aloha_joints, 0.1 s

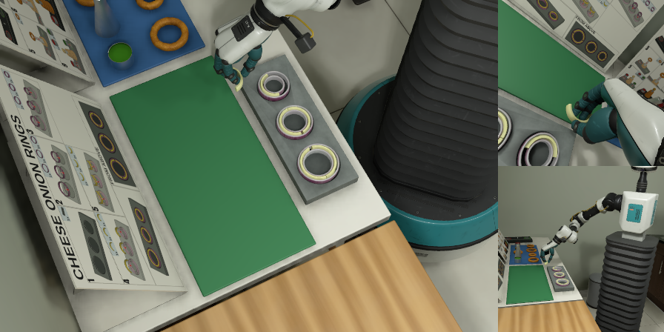R joints -28 56 122 9 -74 84, 332 -458 877, 1 0 -100, 66 -76 1, 3, tips 15 36 124, 24 54 125, 6 55 125, -10 42 56, -22 42 51. Torso joints 388. Base. Camera 1035 -208 2065, -40 -13 -91, -32 95 1
[-0.493, 0.972, 2.130, 0.159, -1.295, 1.461, 0.03, 0.015, 0.036, 0.124, 0.024, 0.054, 0.125, 0.006, 0.055, 0.125, -0.010, 0.042, 0.056, -0.022, 0.042, 0.051, 0.388, 0.000, 0.000, 0.000]

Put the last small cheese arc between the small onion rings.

[-0.422, 0.648, 2.233, -0.044, -1.490, 1.282, 0.00, 0.016, 0.046, 0.121, 0.023, 0.049, 0.123, 0.006, 0.050, 0.123, -0.010, 0.042, 0.057, -0.021, 0.041, 0.051, 0.388, 0.000, 0.000, 0.000]
